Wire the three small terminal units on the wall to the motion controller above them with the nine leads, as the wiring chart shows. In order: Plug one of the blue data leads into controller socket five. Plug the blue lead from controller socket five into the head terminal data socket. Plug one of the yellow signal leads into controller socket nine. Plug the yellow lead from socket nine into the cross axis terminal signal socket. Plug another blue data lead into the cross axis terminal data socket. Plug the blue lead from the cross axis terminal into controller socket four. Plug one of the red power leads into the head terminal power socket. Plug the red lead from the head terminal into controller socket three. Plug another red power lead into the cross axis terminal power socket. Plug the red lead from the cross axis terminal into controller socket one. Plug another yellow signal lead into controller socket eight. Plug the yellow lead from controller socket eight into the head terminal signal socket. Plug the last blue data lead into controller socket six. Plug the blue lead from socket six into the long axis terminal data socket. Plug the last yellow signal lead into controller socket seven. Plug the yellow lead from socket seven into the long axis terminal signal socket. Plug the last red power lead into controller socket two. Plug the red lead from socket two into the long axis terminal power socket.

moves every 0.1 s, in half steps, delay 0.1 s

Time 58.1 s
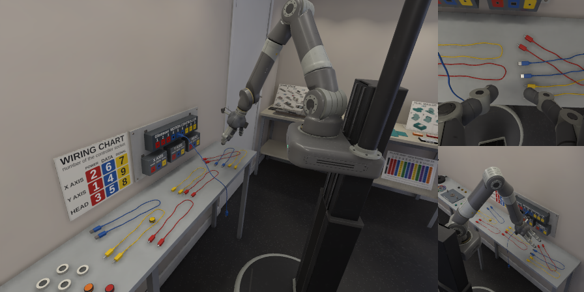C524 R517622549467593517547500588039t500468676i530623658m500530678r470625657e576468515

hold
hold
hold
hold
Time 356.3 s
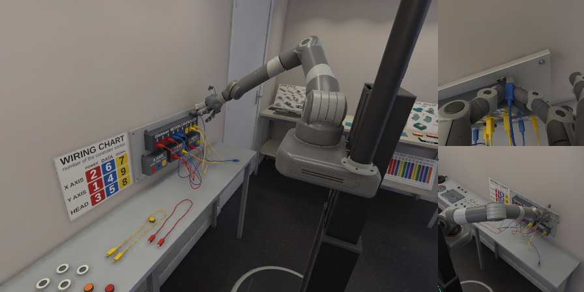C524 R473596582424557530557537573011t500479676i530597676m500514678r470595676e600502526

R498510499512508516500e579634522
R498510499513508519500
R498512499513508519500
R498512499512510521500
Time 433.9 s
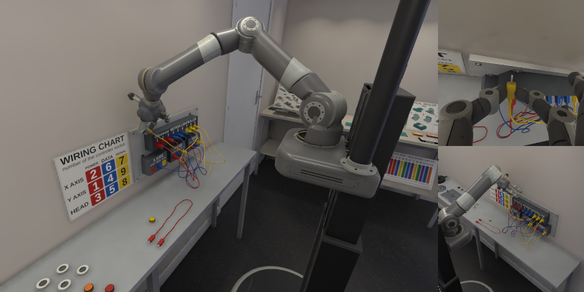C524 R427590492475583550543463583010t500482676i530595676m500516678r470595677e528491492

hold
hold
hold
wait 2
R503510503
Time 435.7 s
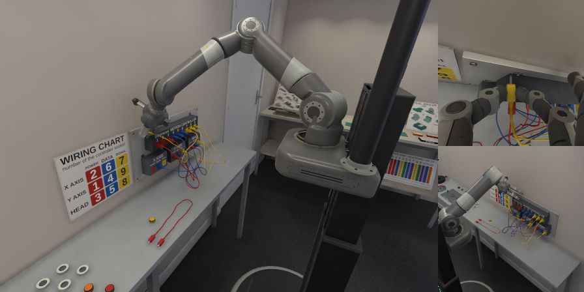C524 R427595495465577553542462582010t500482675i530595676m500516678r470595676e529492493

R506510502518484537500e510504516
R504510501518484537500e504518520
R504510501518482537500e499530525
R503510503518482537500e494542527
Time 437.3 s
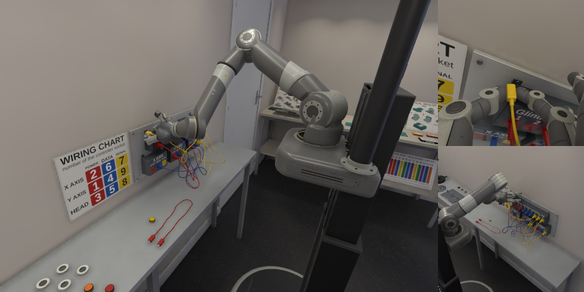C524 R428597495423534554542463583010t500482675i530595676m500516678r470595676e530501502

R509494497t500508497i500503499m500487495r500503499
R522488490t500517493i500507497m500474488r500506497
R543484484492502498500t500527486i500506497m500459476
R560486481482506497500t500529484i500501499m500456473r500501500
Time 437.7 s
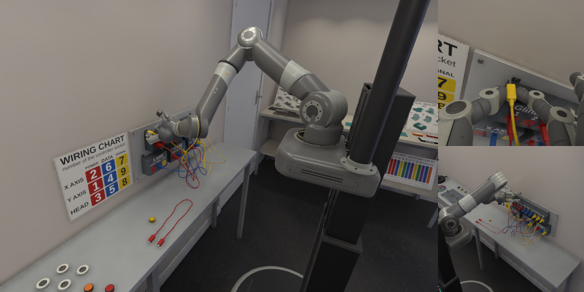C524 R430596494423534554542463583010t500483675i530597675m500515678r470597675e531499502

R576500484468510494500t500529484i500497501r500497502e554462515
R585518489456512493500i500496502e571466526
R588526492448510492500i500497502r500496502e588468534
R590530494446508492500i500497501e600476542
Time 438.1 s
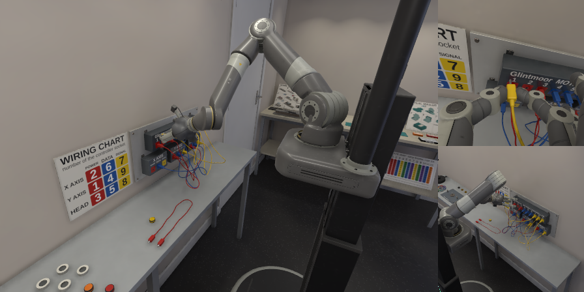C524 R449597490429551548547485587008t500484675i530597675m500515677r470597675e543491505

R584536501448506498500e603492547
R575546507450504507500e593508546
R557556513456504520500e576542557
R542562521464504529500e565584573
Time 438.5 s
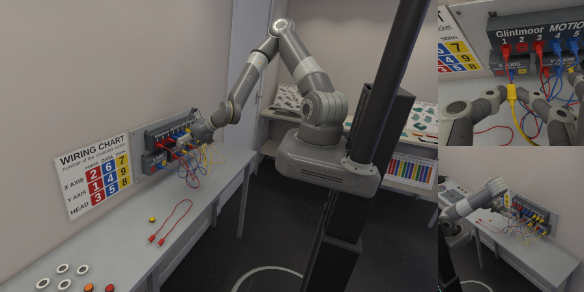C524 R466606490429564529551519584008t500484675i530594676m500515677r470595676e563489514

R525568527469508532500e557614579
R511570531472512535500e540632567
R497574530477512535500e522636551
R473572532483508526500e508618536
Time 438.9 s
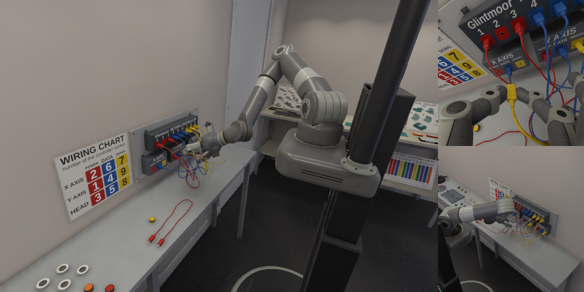C524 R470621496416550521548550572008t500484675i530595676m500515677r470595676e575512529

R455568530489504515500
R445562529491502508500
R440552525
R443540520497500501500
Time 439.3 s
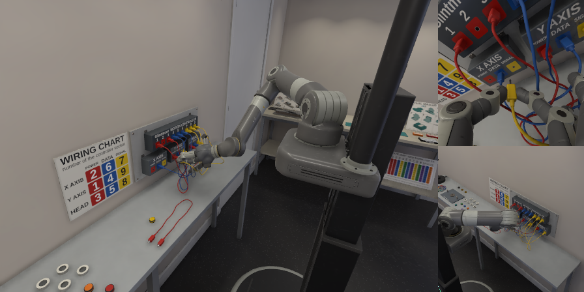C524 R460635502411542520544561566008t500484675i530595676m500515677r470595676e574534534

R452530514
R464522510
R475512507
R487504502
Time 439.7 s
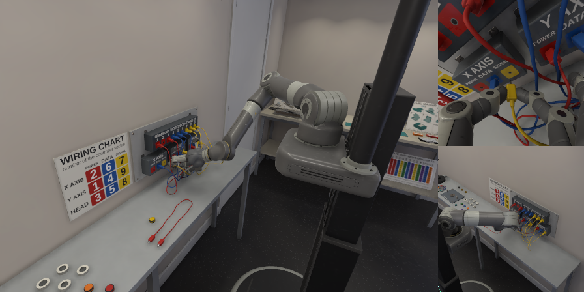C524 R451641505411541520543561566008t500484675i530595676m500515677r470595676e567542533

hold
hold
hold
R499502502
R495502503500502500500
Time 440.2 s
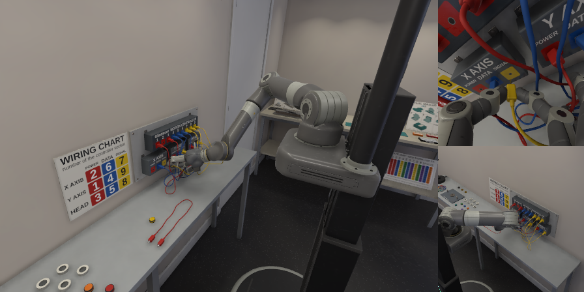C524 R449642506411541520543561566008t500484675i530595676m500515677r470595676e566542533

R491502503500504500500
R490502505
R490500505500502500500
R491500503
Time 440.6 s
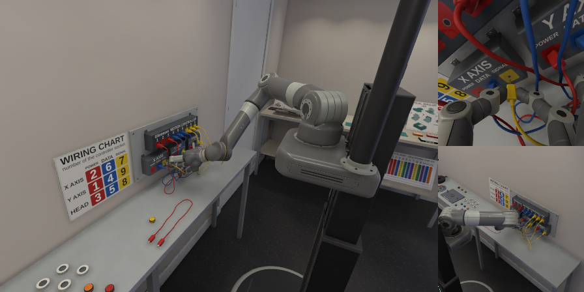C524 R447642507412541522545561565008t500484675i530595676m500515677r470595676e564543533

R491500503
R488500505e489496496
R488500505e489496496
R489502507e492498498
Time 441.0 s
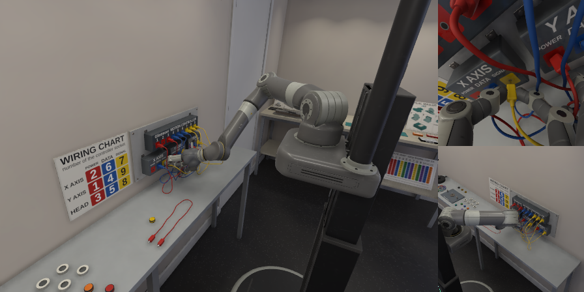C524 R446642507412541522545561565008t500484674i530595676m500515677r470595676e563543532

R487500508
R485500508
R485502508
R482502509
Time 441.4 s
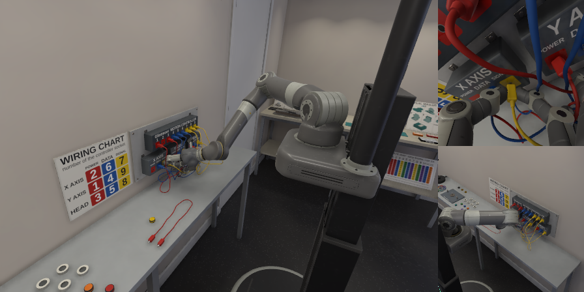C524 R444642508412542522545561565008t500484674i530595676m500515677r470595676e561542532

R482500511
hold
hold
hold
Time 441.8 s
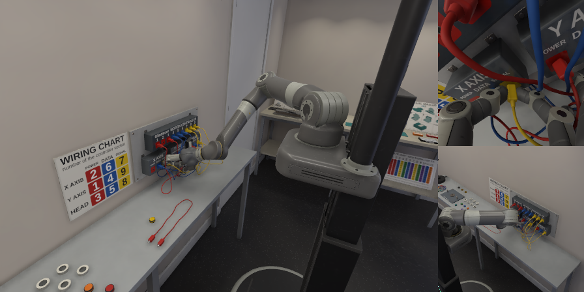C524 R443642509412542522545561565008t500485674i530595676m500515677r470595676e561542532

hold
hold
hold
hold
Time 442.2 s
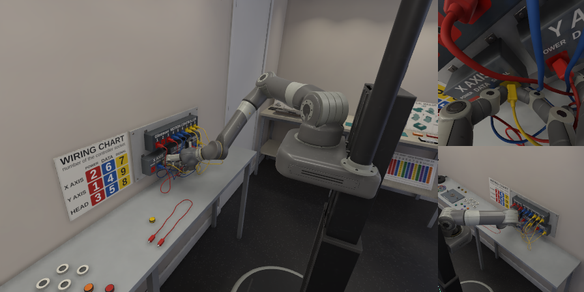C524 R443642509412542522545561565008t500485674i530595676m500515677r470595676e561542532

hold
hold
hold
hold
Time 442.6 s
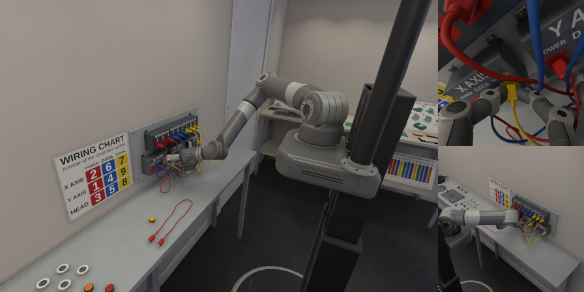C524 R443642509412542522545561565008t500485674i530595676m500515677r470595676e561542532

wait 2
R490500505
R495500503
R497500501
R500498500t500527486
Rt500520491i500508497m500466482r500507496
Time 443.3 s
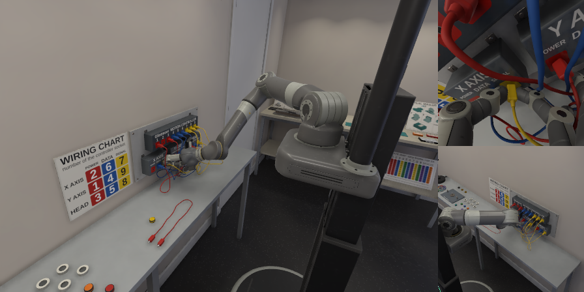C524 R443642509412542522545561565008t500485674i530595676m500515677r470595676e561542532

R500500500t500505498i500519490m500487494r500517491
Rt500495501i500523486m500502500r500522486
Rt500494502i500522484m500505501r500521485
Rt500493502i500514489r500519485
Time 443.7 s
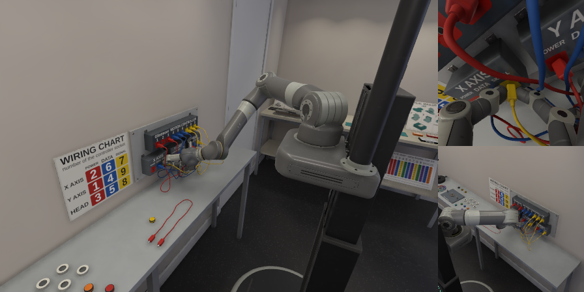C524 R444642509412541522545561565010t500483675i530610668m500516678r470610669e561542532

R500500500m500503501r500516486
R510500495t500494501m500501500r500512489
R522500490499496502500t500495501
R526500489t500499500r500503497
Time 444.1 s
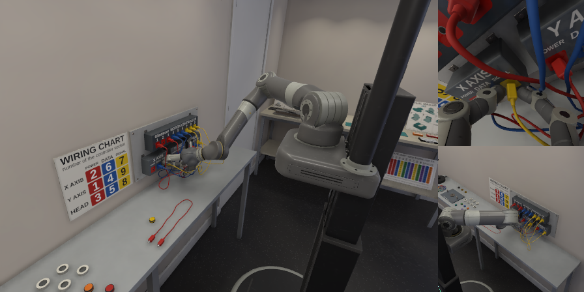C524 R444642508412541522545561565019t500478676i530624657m500520679r470629653e562542532

R524500491500496500500t500501500r500500501
Rt500502500i500501499r500498502
Rr500497503
R502500501r500497502
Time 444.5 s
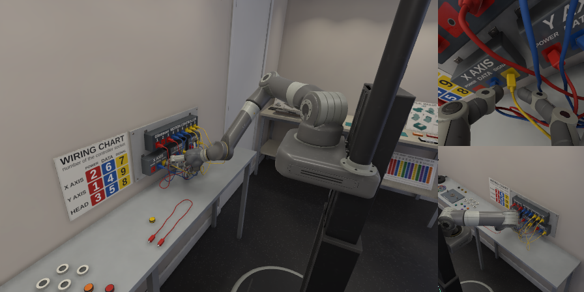C524 R449642506411541519543561566021t500476676i530624657m500520678r470630651e565542533

Rt500505500m500495500r500497503
Rt500506500r500498502
Rm500495500
Rt500506500m500494500r500499501
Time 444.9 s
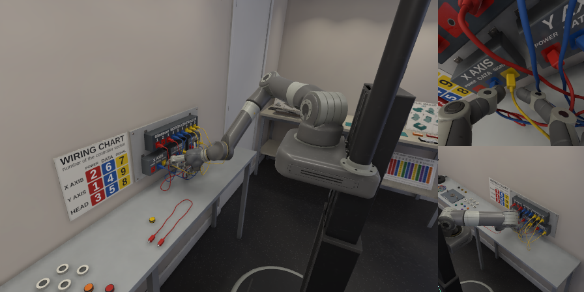C524 R449642506411541519543561566014t500480676i530624657m500517678r470626656e566542533

Rt500506500m500495500
Rt500506500m500494500
Rt500506500m500499500
Rt500502499m500497499
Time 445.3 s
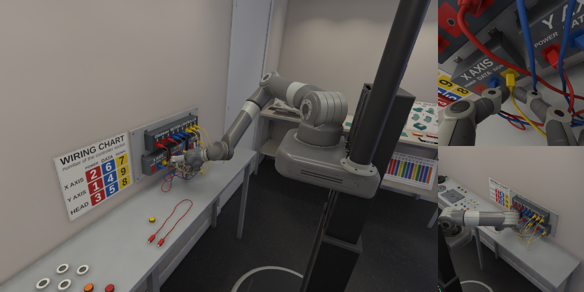C524 R449642506411541519543561566003t500486676i530624657m500513679r470624657e566542533

Rt500513494i500497503m500479490r500497503
Rt500524487i500494505m500462479r500493506
Rt500532481i500493506m500453468r500493506
Ri500492506r500492506
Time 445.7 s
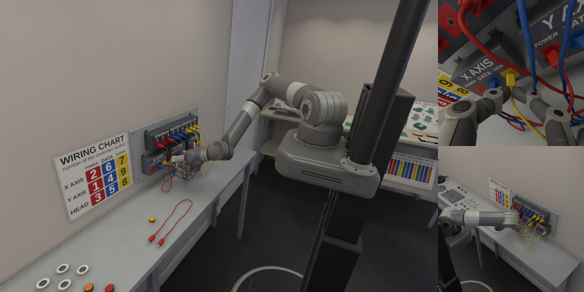C524 R449642506411541519543561566000t500488676i530622659m500512678r470622659e566542533

R498500499i500492506m500454469r500492506
R493500502t500531482i500492506r500492506
R490500505i500492505r500492505
R485500508i500492505r500492505
